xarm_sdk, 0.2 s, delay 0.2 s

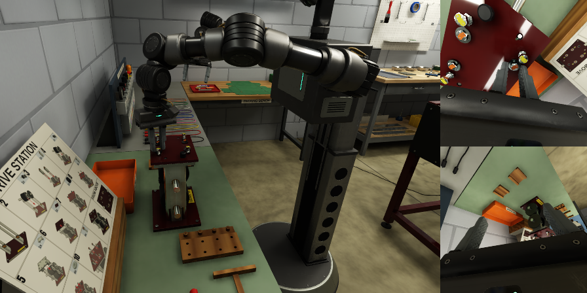R 454 -334 1122, 25 40 -88, -85 53 0, 100. L 655 175 1025, 0 0 -100, 94 33 0, 20. Camera 667 950 1394, -24 -87 -43, -97 24 4
right.set_servo_cartesian([454.3, -333.6, 1122.5, 179.9, 28.2, -122.3])
right.set_gripper_position(770)
left.set_servo_cartesian([655.2, 175.4, 1024.9, 180.0, -0.1, 109.3])
left.set_gripper_position(154)

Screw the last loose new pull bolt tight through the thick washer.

right.set_servo_cartesian([454.4, -333.6, 1122.4, 179.9, 28.2, -122.4])
left.set_servo_cartesian([658.4, 177.8, 1024.6, 180.0, -0.1, 149.3])
left.set_gripper_position(158)
